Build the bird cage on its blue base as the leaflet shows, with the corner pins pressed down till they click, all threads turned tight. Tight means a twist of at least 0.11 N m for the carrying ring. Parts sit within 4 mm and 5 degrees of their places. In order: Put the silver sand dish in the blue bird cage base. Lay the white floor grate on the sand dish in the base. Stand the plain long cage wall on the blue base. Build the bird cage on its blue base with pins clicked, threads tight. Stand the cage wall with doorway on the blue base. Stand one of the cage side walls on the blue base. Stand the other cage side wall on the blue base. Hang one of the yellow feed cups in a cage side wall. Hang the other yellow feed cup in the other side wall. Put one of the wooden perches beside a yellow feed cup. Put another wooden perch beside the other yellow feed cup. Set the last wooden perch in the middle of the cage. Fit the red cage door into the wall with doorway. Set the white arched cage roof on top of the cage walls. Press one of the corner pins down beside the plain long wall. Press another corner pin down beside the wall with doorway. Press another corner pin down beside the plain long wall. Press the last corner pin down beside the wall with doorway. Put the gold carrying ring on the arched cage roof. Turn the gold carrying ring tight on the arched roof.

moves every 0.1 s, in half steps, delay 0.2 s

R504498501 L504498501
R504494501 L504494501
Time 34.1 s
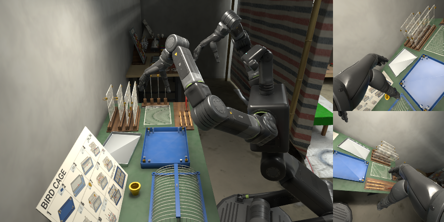C526 R550578561500600500406500535096t515488623i521606624m504606625r487607622l472604602e608565614 L486593499500600500594500465096t515512623i521394624m504394625r487393622l472396602e534589432

R506484500e489496500 L506482500e492500505
R507472498e485488501 L507468498499500502500e490494509
R507460498501500503500e487476501 L506458500e492482510
R507452498e490466498 L506450500e495472513
R506444500e493460495 L506440500e496464516
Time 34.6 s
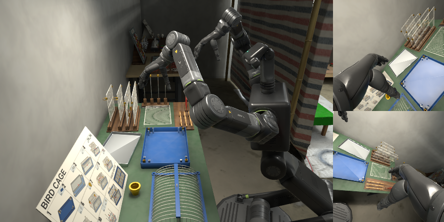C526 R550573561500600500406500535096t515488623i521606624m504606625r487607622l472604602e606562614 L486588499500600500594500465096t515512623i521394624m504394625r487393622l472396602e533588433

R504440501e495458492 L504438501502500501500e497460518
R501444503e498460493 L501444503e501462515
R501454503e500462496 L499454502e503464510
R502458501e501462498 L502458501e503464508
R502454501e501460498 L504454501e503462510
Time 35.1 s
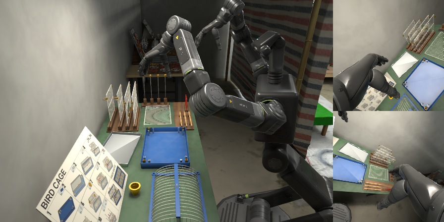C526 R551560561499600501406499535096t515488623i521606624m504606625r487607622l472604602e605552612 L487574499500600501594501465096t515512623i521394624m504394625r487393622l472396602e533578437

R502450501e501458496 L504452501e503460510
R504456501e501460498 L502454501e503460510
R504456501e501462498 L502456501e501462509
R501458503e501462498 L501456503e501464509
R499456502e501460498 L501456503498500499500e500462511
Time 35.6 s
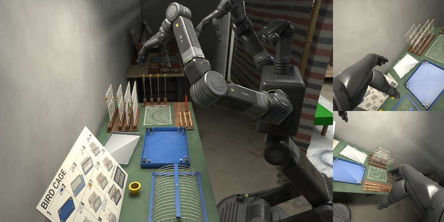C526 R551549561499600501406499535096t515488623i521606624m504606625r487607622l472604602e605542612 L487563499499600501594501465096t515512623i521394624m504394625r487393622l472396602e533569439

R501456503e500460500 L501456503e501462509
R502452501e499458497 L502452501e501460509
R502456501498500499500e498460499 L502454501e499464508
R502454501e498460499 L502454501e498464510
R501456503e496460499 L501456503e496466509
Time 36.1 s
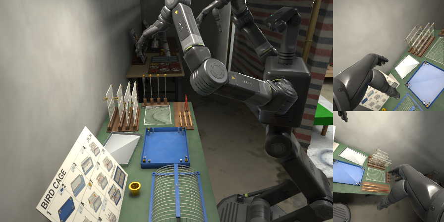C526 R550538561499600500406499535096t515488623i521606624m504606625r487607622l472604602e605532611 L486553499500600500594500465096t515512623i521394624m504394625r487393622l472396602e534559441

R501456503e496460499 L501456503e496466511
R501460503e496462500 L501460503e494470510
R502468501e494466504 L504468501e493478508
R504478501e492480503 L504478501500500500500e492490510
R504490501 Le495498507
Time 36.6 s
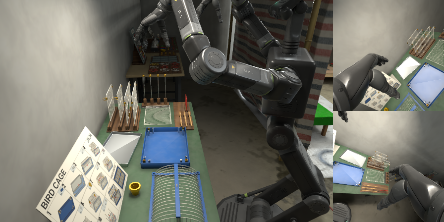C526 R550528561500600500406500535096t515488623i521606624m504606625r487607622l472604602e604523611 L486543499500600500594500465096t515512623i521394624m504394625r487393622l472396602e532552443

hold
hold
hold
hold
hold
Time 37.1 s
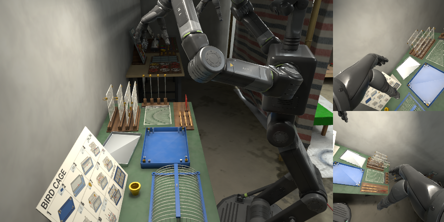C526 R550527561500600500406500535096t515488623i521606624m504606625r487607622l472604602e603522612 L486542499500600500594500465096t515512623i521394624m504394625r487393622l472396602e532552444

hold
Li501500500r500513502l500503502
Li502500500m501500500r500546492l502524507
Li502500500m502500500r502561468l506556494
Lr503550450l507561465
Lr502521454l505537452
Lr501504475l502510467
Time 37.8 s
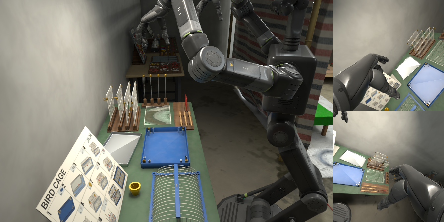C526 R550527561500600500406500535096t515488623i521606624m504606625r487607622l472604602e603522612 L486542499500600500594500465096t515512623i523395624m505394625r488449603l475439605e532552444

Ll500499486
Lr500500498
Lr500500499l500499497
Ri501500500r500487501l500497502 Lr500500499l500500498
Ri502500500m501500500r500460494l502476507
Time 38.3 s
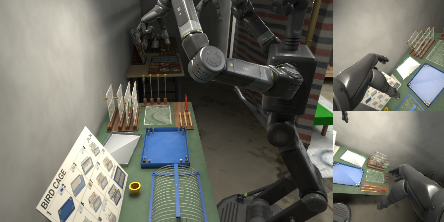C526 R550527561500600500406500535096t515488623i521606624m504606625r487607622l472604602e603522612 L486542499500600500594500465096t515512623i523394624m506394625r490460567l478461561e532552444

Rm502500500r502439468l506444494
Ri502500500m502500500r503449451l507439465
Rr502475453l504462454
Rr501495474l501490464
Rl500501488
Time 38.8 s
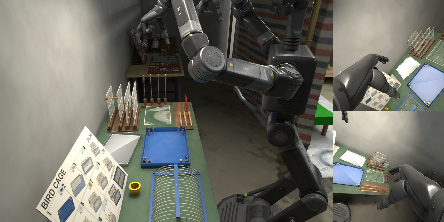C526 R550527561500600500406500535096t515488623i524605624m506606625r490540576l479538575e603522612 L486542499500600500594500465096t515512623i523394624m506394625r490460566l478461559e532552444

Rl501500498
Rr500500499l501500498 B505501502
Rl501500498 B515503506
B527506511
Rl500501499 B538509516
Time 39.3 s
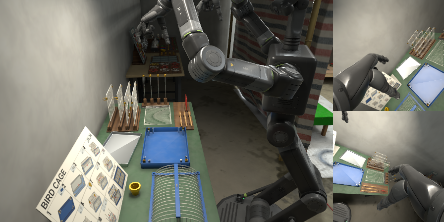C526 R548527561499600500406499534096t515488623i524605624m506606625r490540566l479538561e600522612 L485541499500600500594501466096t515512623i523394624m506394625r490460566l478461559e530552444

B546511519
B549512520
B548511519
B542510517
B533508514
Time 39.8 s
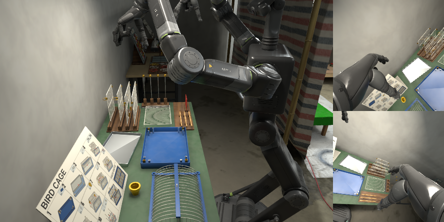C526 R518528558500600500404500528096t515488623i524605624m506606625r490540566l479539560e569522612 L459543492501600500596499472096t515512623i523394624m506394625r490460566l478461559e510552440

B521505509
B509501504
hold
R509498505500500500500
hold
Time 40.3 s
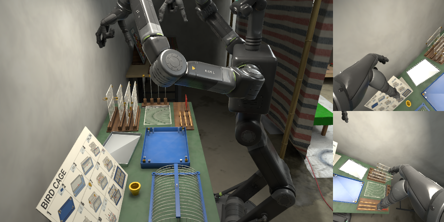C526 R508527556500600500403500525096t515488623i524605624m506606625r490540566l479539560e557522612 L451542488500600500597500475096t515512623i523394624m506394625r490460566l478461559e503551437

hold
hold
hold
hold
hold
